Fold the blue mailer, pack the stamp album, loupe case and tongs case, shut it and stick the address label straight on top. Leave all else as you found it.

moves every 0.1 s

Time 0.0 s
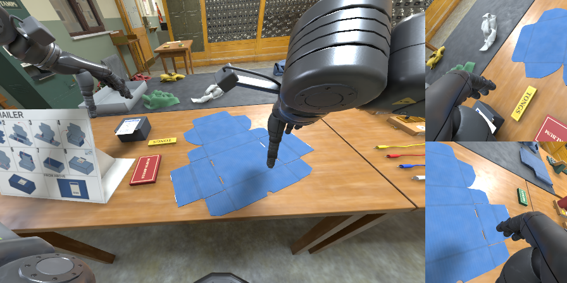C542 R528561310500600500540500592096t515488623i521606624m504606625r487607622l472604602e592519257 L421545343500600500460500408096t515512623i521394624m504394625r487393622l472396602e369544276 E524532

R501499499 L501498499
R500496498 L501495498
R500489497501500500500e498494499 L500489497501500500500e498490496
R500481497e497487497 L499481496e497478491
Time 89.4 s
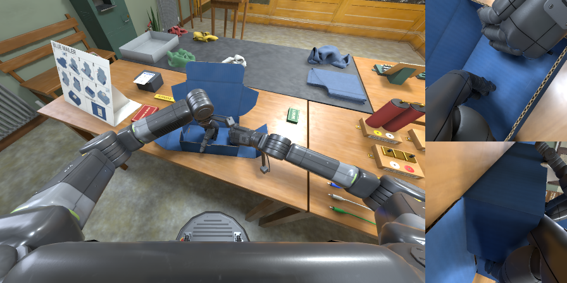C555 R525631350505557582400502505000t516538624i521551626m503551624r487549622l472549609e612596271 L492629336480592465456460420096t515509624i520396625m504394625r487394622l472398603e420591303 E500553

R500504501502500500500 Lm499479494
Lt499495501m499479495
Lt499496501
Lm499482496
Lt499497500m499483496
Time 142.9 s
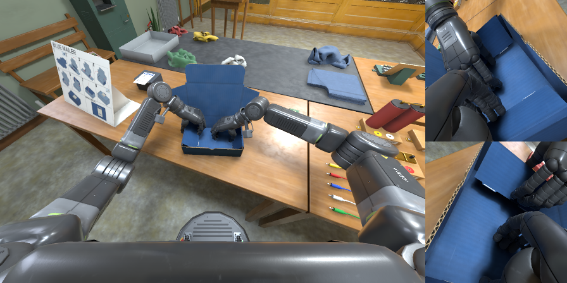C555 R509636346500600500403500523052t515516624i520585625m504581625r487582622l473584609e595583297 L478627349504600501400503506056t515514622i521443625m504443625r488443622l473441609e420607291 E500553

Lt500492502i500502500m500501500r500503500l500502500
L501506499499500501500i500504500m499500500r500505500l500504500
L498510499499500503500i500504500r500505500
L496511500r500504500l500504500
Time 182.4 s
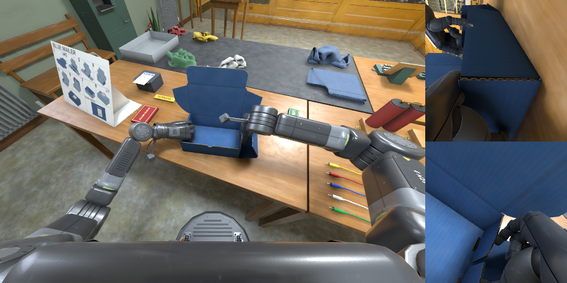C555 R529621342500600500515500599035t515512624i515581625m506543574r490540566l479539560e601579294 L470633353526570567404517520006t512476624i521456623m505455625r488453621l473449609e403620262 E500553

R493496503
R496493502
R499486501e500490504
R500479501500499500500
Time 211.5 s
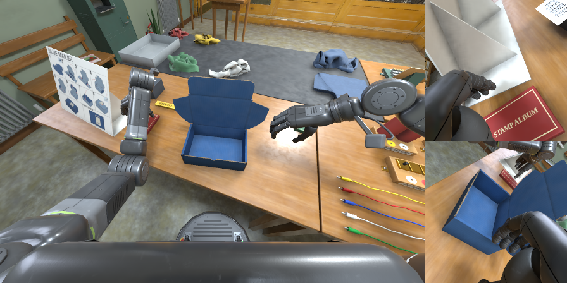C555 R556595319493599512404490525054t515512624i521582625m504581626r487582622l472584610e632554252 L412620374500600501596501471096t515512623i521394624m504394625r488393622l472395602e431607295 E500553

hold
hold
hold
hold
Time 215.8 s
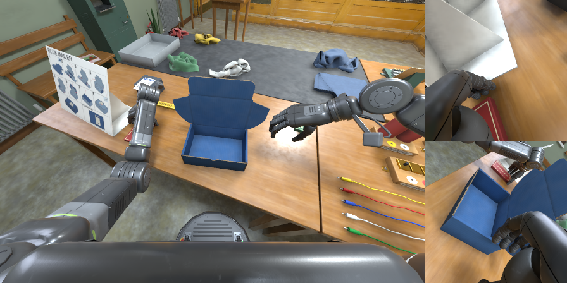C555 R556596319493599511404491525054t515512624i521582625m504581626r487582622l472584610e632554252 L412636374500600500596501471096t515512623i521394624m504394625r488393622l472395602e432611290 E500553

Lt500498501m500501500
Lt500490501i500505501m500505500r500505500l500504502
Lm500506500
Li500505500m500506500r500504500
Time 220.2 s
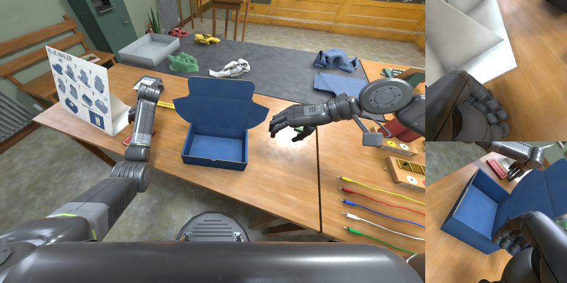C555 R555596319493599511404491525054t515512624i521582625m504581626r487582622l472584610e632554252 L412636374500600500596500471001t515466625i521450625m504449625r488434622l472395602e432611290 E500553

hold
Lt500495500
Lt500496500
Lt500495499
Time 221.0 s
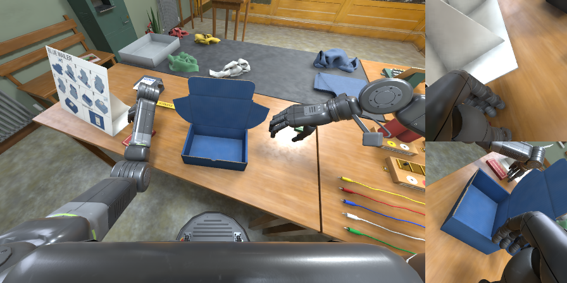C555 R555596319493599511404491525054t515512624i521582625m504581626r487582622l472584610e632554252 L412635374500600500596500471044t515484628i523423630m503426630r488417624l472395602e432611290 E500553

L499487499t501537496i498467497m500456496r500471498
L499483499i499479495m501477495r500483497
L499483497500501500500t501507498
L498486493500502500500m501500500
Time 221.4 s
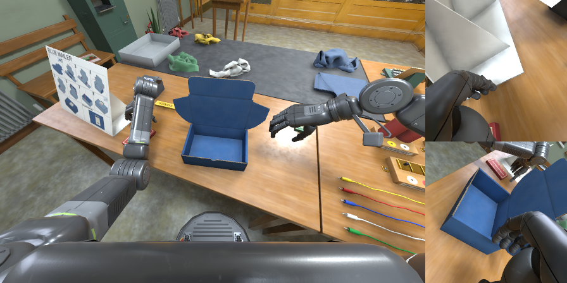C555 R556596319493599511404491525054t515512624i521582625m504581626r487582622l472584610e632554252 L412629373500600500596500471096t515512623i521395624m504393625r487394622l472395602e432609292 E500553

L498490490500502500500
L498494487500502500500
L498497486500503500500
L498498485500504500500
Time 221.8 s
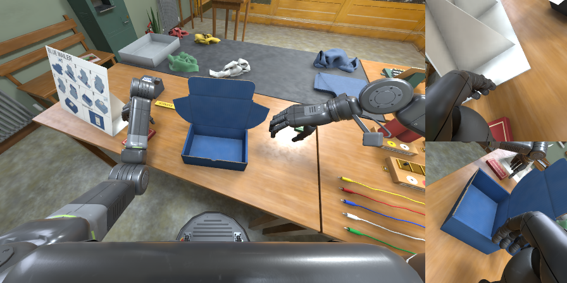C555 R556596319493599511404491525054t515512624i521582625m504581626r487582622l472584610e632554252 L411627368499600500594501467096t515512623i521395624m504394625r487393621l472395602e431612289 E500553

L499497485500503500500
L499497485500503500500
L498498485500503500500
L498498485500504500500
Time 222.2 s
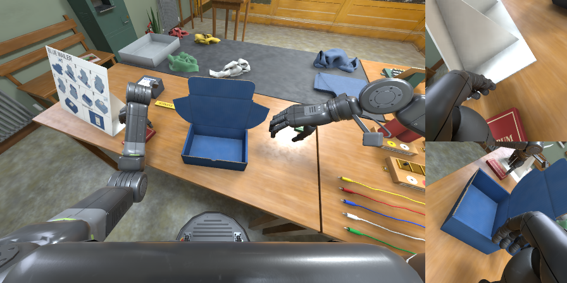C555 R556596319493599511404491525054t515512624i521582625m504581626r487582622l472584610e632554252 L411626362499600501593501463096t515512623i521395624m504394625r487393621l472395602e429616284 E500553

L498497485500503500500
L498497485500503500500
L498497485500503499500e492506490
L499498485500503499500
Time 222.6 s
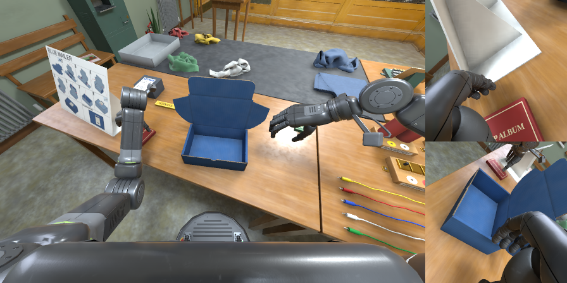C555 R556596319493599511404491525054t515512624i521582625m504581626r487582622l472584610e632554252 L411625356500600501591500458096t515512623i521395624m504394625r487393621l472395602e427619280 E500553

L499498486500503500500
L498499487499503500500
L498500488499503500500
L499502491500502500500
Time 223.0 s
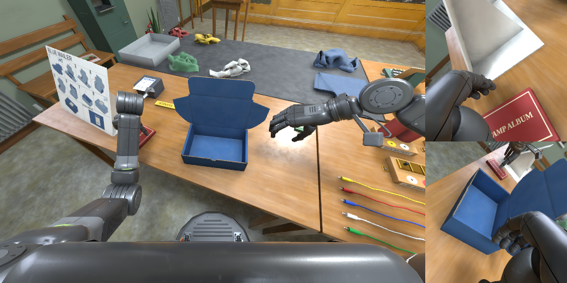C555 R556595319493599511404491525054t515512624i521582625m504581626r487582622l472584610e632554252 L410625351500600500589500455096t515512623i521395624m504394625r487393621l472395602e425621276 E500553

L499504494
L499504497
L499504499
hold
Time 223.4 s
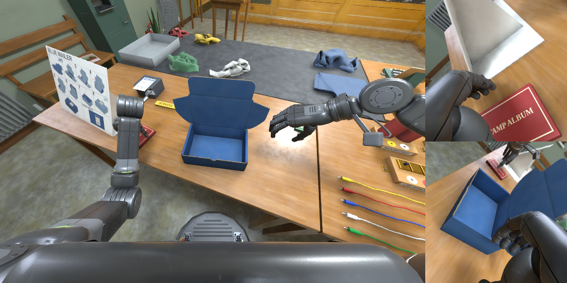C555 R556595319493599511404491525054t515512624i521582625m504581626r487582622l472584610e632554252 L410626350499600501589501454096t515512623i521395624m504394625r487393621l472395602e425622274 E500553

hold
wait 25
L500505500500502500500
L500511500500503500500
L500517500500503500500
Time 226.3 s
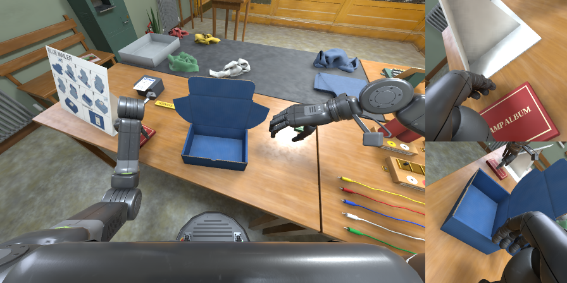C555 R556596319493599511404491525054t515512624i521582625m504581626r487582622l472584610e632554252 L411629350499600500588501452096t515512623i521395624m504394625r487393621l472395602e425623272 E500553

L500520500500502499500
L500518500
L499512500
L499505499500500500500
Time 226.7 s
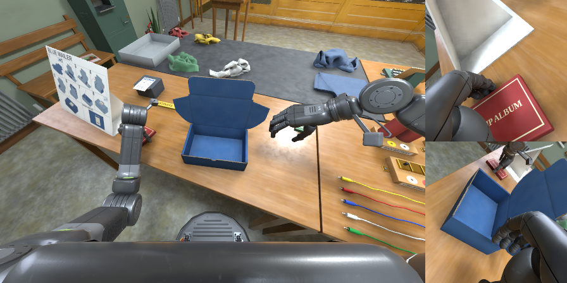C555 R556595319493599511404491525054t515512624i521582625m504581626r487582622l472584610e632554252 L411636351500600500587500451096t515512623i521395624m504394625r487393621l472395602e425625269 E500553

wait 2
L499500500
Lm499500500
hold
Lt500491501i500508501m500504500r500504500l500503502
Lt500490501i500509501m500505500r500505500
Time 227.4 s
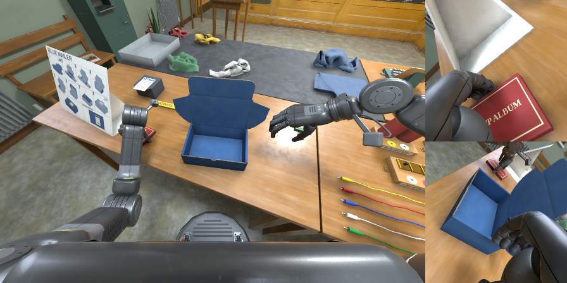C555 R556596319493599511404491525054t515512624i521582625m504581626r487582622l472584610e632554252 L411636351500600500587500451095t516507624i521400625m504395625r487396621l472397603e425625269 E500553

Lt499492501i500507501m500506500r500505500l500503502
Lt499498500i499500500m500506500r500505500l500503502
Lm500506501r500505500l500504502
Lm500506500r500505500
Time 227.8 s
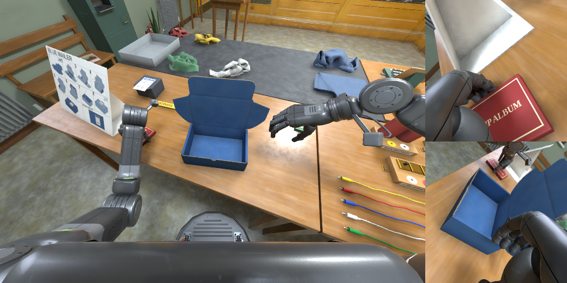C555 R556595319493599511404491525054t515512624i521582625m504581626r487582622l472584610e632554252 L411636351500600500587501451089t515505624i521401625m504400625r487402621l472402605e425625269 E500553

Lm500506500r500501500l500502501
Lm500506500l500502501
Lt500492501i500504501m500501501r500502500l500504502
Lt500485502i500507501m500503501
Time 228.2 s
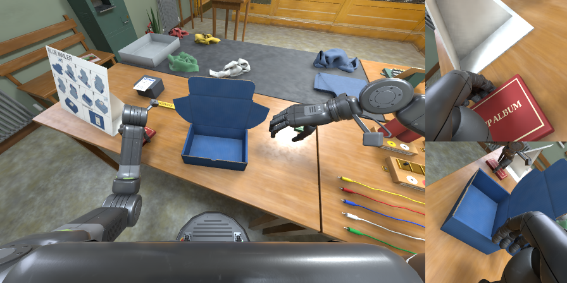C555 R556595319493599511404491525054t515512624i521582625m504581626r487582622l472584610e632554252 L411636351500600500587500451087t515504624i520402625m504402625r487402621l472405607e425625269 E500553

Lt500478502i500510502m500505501r500503501
Lt500479501r500504501
Li500511501m500506500
Lr501503500
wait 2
L499493500
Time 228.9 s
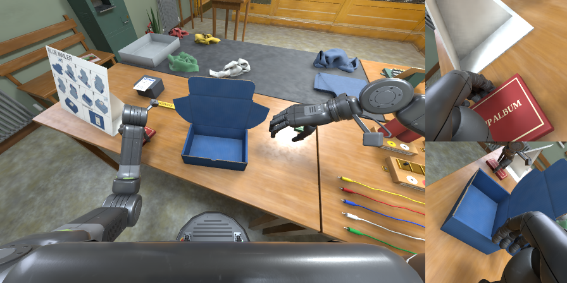C555 R556595319493599511404491525054t515512624i521582625m504581626r487582622l472584610e632554252 L411636351500600500587500451085t516502624i521402625m504402625r488402621l472406608e425625269 E500553

L499484500i500510502r500504501
L499468500
L500456499500501500500
L501449499500503500500
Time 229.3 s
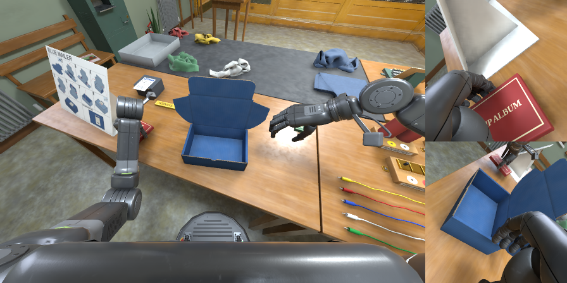C555 R556595319493599511404491525054t515512624i521582625m504581626r487582622l472584610e632554252 L411625350500600500587500451085t516502624i521402625m504402625r487402622l472406608e425622274 E500553

L504451498500506500500e514487524
L509462496500512500500e524493517
L515474495500519500500e523498508
L518484493500524500500e511502499
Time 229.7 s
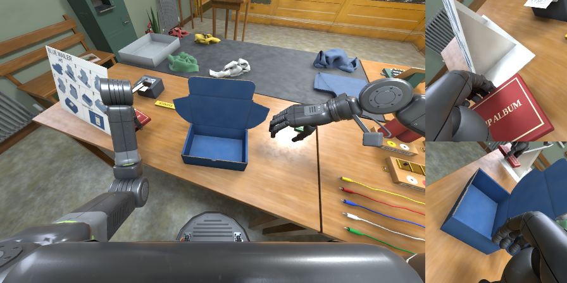C555 R556596319493599511404491525054t515512624i521582625m504581626r487582622l472584610e632554252 L414609349500600500578500437085t516502624i521402625m504402625r487402622l472406608e431619281 E500553

L521491492500528500500t498481501r500503500
L522496492500530500500
L522496492500530500500e482504491
L522496492500530500500e470500492
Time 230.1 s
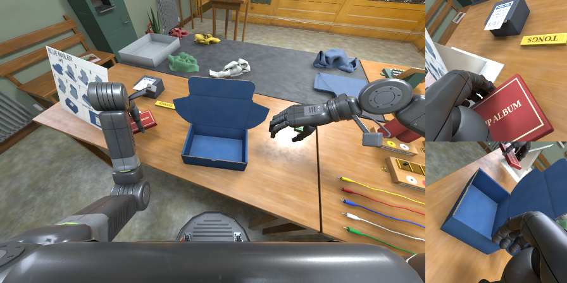C555 R556596319493599511404491525054t515512624i521582625m504581626r487582622l472584610e632554252 L424607347500600501546501411085t515502624i521402625m504402625r487402621l472406608e430620278 E500553

L523496491500529500500e474499494
L528496491500526499500e486499496
L534497491500522499500e491498498
L543498490500517499500e498499501
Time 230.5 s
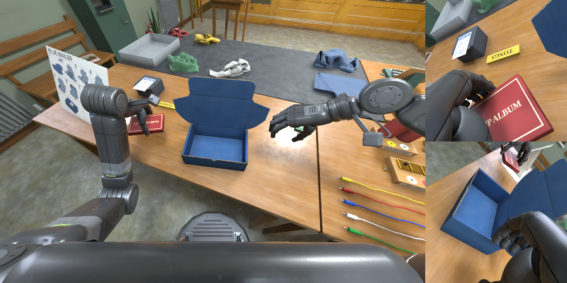C555 R556596319493599511404491525054t515512624i521582625m504581626r487582622l472584610e632554252 L435606343500600501511501401085t514502624i521402625m504402625r487402621l472406608e422620276 E500553

L551499489500512499500e502498505
L557500489500508499500t501481501e504496509
L559500489500506500500e500490514
L562500488500505500500e500486519
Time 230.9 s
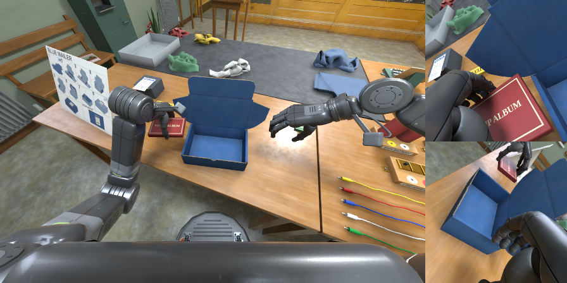C555 R556595319493599511404491525054t515512624i521582625m504581626r487582622l472584610e632554252 L458606339500600501497501400085t515502624i521402625m504402625r487402621l472406608e423618279 E500553

L561500488500505499500e503483523
L560501489499504499500e511482525
L561501489500504499500e518482525
L557504489500504499500e518482523
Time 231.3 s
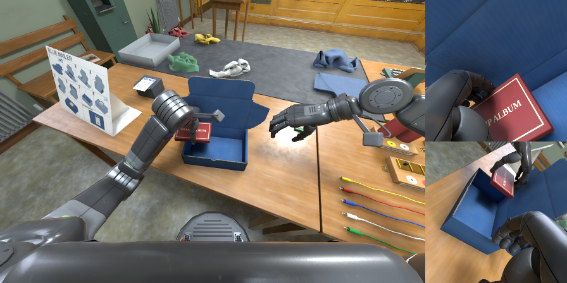C555 R556596319493599511404491525054t515512624i521582625m504581626r487582622l472584610e632554252 L483607334499600500491500400085t515502624i521402625m504402625r487402621l472406608e426611289 E500553

L551510490500504499500e512483520
L538523493500503499500e500485514
L525534495500502499500e491490507
L511544497e487501496
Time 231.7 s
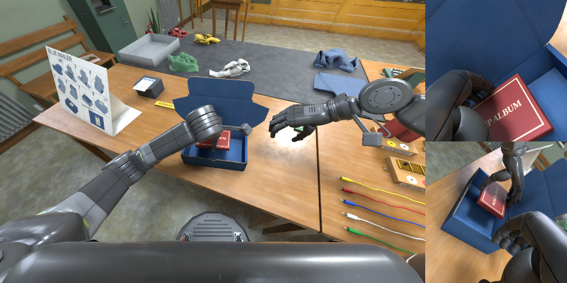C555 R555596319493599511404491525054t515512624i521582625m504581626r487582622l472584610e631554252 L500616331500600500486500401085t515502624i521402625m504402625r487402621l472406608e427605295 E500553

L503546499e488511488
L500540500e491514485
L499531500e494511488
L499519499
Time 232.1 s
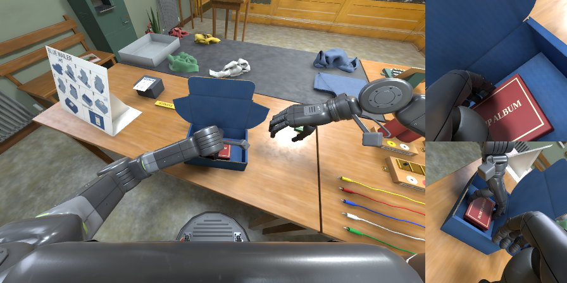C555 R555596319493599511404491525054t515512624i521582625m504581626r487582622l472584610e632554252 L501632331500600500486500401085t515502624i521402625m504402625r487402621l472406608e424609290 E500553

L499510499
L499503500
hold
hold
hold
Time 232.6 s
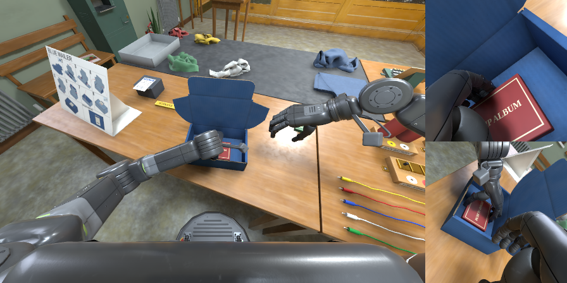C555 R555596319493599511404491525054t515512624i521582625m504581626r487582622l472584610e632554252 L501635331500600500486500401085t515502624i521402625m504402625r487402621l472406608e423610289 E500553

hold
hold
L499500500
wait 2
R504501504t500498500i500502500m500502500r500502500l500502500 Lt499486501i500508501m501505500
R510502511501501499500t500492500i500508500m500508500r500508500l500507499 Lt500495500i500503500m500502500r500501500
R520505520502502498500t500490500i500510500m500510500r500510500l500509498 Lt500501500i500499500m500499500r500499500
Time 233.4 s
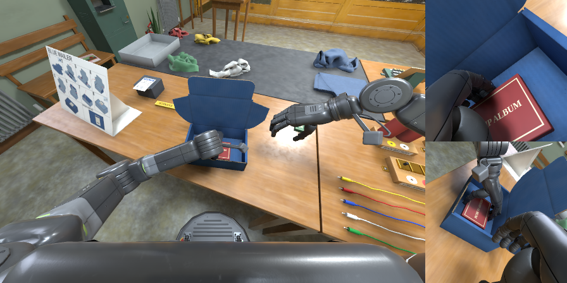C555 R557596321494599511404491526060t515509624i521585626m504584626r487585622l472588609e632555252 L501635331500600500486501401086t515503624i521402625m504402625r487402621l472406608e423610289 E500553

R528508528502502498500t500492500m500508500 L499499500t500501500i500498500m500498500r500498500l500499499
R535511535503503498500 L499497500t500501500i500498500m500497500r500497500l500498499
R539511539504504497500 L499494500t500501500i500498500m500497500r500497500l500497499
R541512541504504497500 L499485500t500506500i500496500m500495500r500495500l500493497
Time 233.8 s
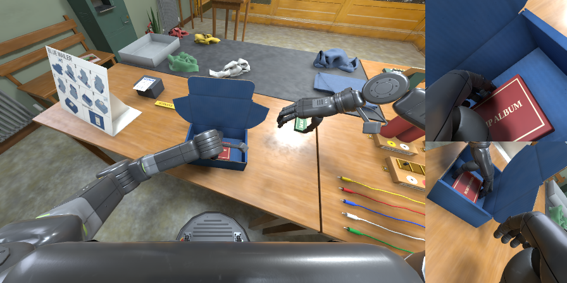C555 R571601335497599515405493529075t515502624i521592625m504592626r487592622l472594608e631556255 L501634331500600500486500401091t515505624i521399625m504399625r487399621l473407608e423610289 E500553

R542512541504503497500 L499473500t500507499i500495499m500494500r500494500l499489494
R542512541504503496500 L499456500l500492496
R542512541504504496500 L500445499l499495497e509473525
R541512541504504497500 L499450499e505467528
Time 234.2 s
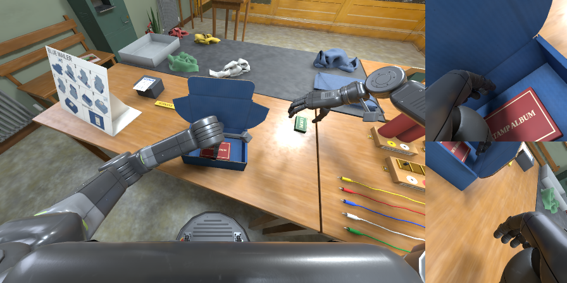C555 R589606352502598520406495534076t515501624i521592625m504592626r487592622l472594608e628559263 L501619331500600500486501401096t515512623i521395624m504394625r487393621l472398603e426604295 E500553

R540513540504504497500e488505527 L498462500500501500500e500469523
R535518535503503497500 L493479499500504500500e490479513
R529524529503503497500 L486489499502507500500e478486504
R520531519 L474495499503513500500e461492493
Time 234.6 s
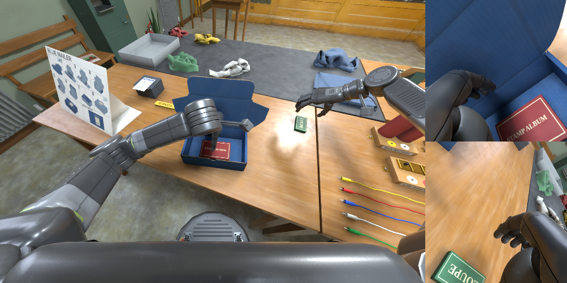C555 R604614367506597523407496538076t515501624i521592625m504592626r487592622l472594608e622562273 L499608331500600501481501402096t515512623i521395624m504393625r487393621l472399604e422594301 E500553

R512532512502501498500 L464494499505519499500e447493484
R505527505 L454493499505524499500e435494473
R500519501 L450493499506527499500e432494463
R499509499 L447491500507528498500
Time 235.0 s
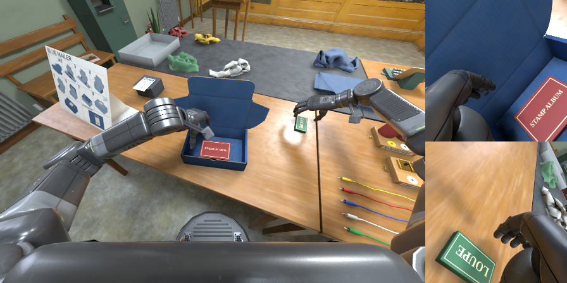C555 R608626370507597525408497538076t515501624i521592625m504592626r487592622l472594608e619567277 L482606331503600508451508413096t515512623i521395624m504393625r487393621l472399604e397592291 E500553

L447492499507528498500
R500499499 L446492500507529499500
L447492500507528499500
L447491501507528499500
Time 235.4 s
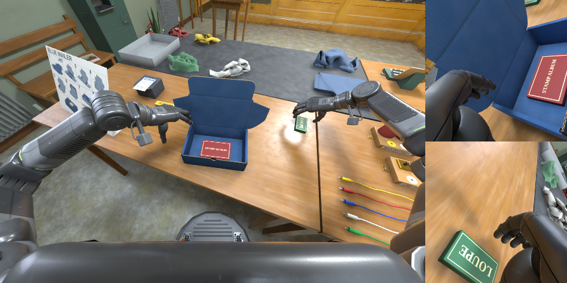C555 R608627370507597525408497538076t515501624i521592625m504592626r487592622l472594608e620567277 L461603332509598516422517440096t515512623i521395624m504393625r487393621l472399604e374581271 E500553

L448491501507528499500
L452492501506526498500
L459493500505523498500
L470495499504517499500
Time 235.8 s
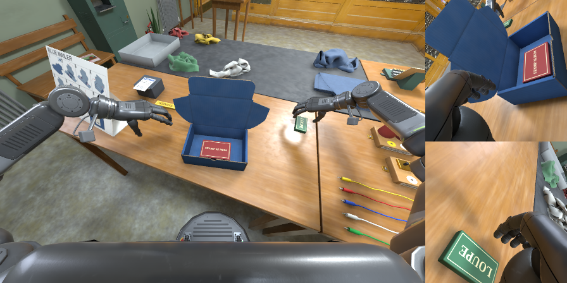C555 R608627370507597525408497538076t515501624i521592625m504592626r487592622l472594608e620567277 L442600332517596520406522473096t515512623i521395624m504393625r487393621l472399604e365573258 E500553

L481496499503511500500
L490498499501506500500
hold
hold
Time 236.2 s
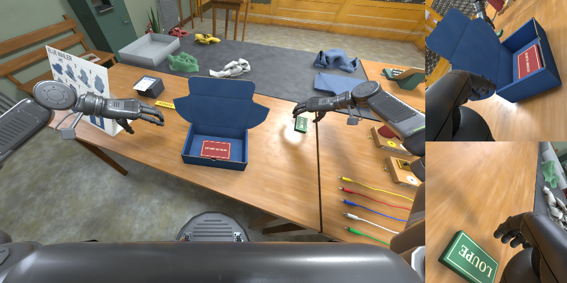C555 R608627370508597525408497538076t515501624i521592625m504592626r487592622l472594608e620567277 L437599332520596520404524483096t515512623i521394624m504393625r487393621l472399604e365572257 E500553

hold
hold
Ll500497498
L501499499
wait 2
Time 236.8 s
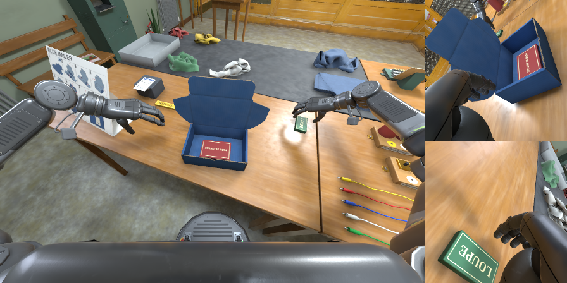C555 R608627370508597525408497538076t515501624i521592625m504592626r487592622l472594608e620567277 L437599332520596520404523483096t515512623i521394624m504393625r487393621l473399604e365572257 E500553

L500499499
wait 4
R500503499
R500509499
R500516499
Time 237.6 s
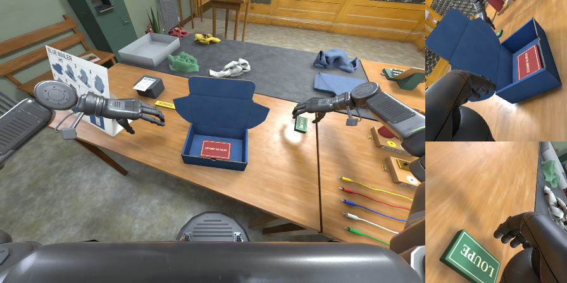C555 R608628370508597525408497538076t515501624i521592625m504592626r487592622l472594608e619568277 L437599332520596520404523483096t515512623i521394624m504393625r487393621l473399604e365572257 E500553

R500520499
R500517499
R500511499
R500503500
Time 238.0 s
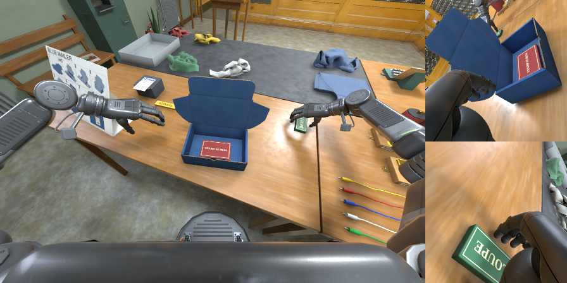C555 R608635370507597525408497538076t515501624i521592625m504592626r487592622l472594608e618571278 L437599332520596520404523483096t515512623i521394624m504393625r487393621l473399604e365572257 E500553

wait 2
R499499499
hold
R500499499
Rt500505500i500497500m500496500r500496500l500497501
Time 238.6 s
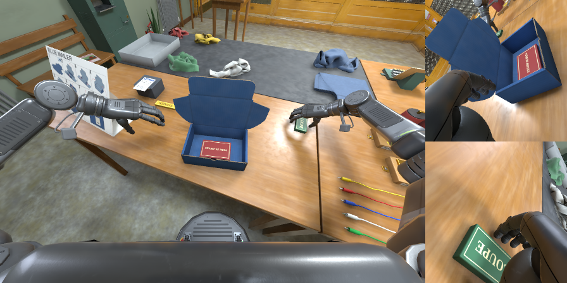C555 R608636370508597525408497538075t515502624i521592625m504592626r487592622l472594608e618571278 L437599332520596520404523483096t515512623i521394624m504393625r487393621l473399604e365572257 E500553

Rt500506500i500496500m500495500r500495500l500496501
Rt500506500i500495500m500495500r500495500
Rt501506500i500495500m500495500r500495500l500493501
Rt501506500i500495500m500495500r500495500l500493500
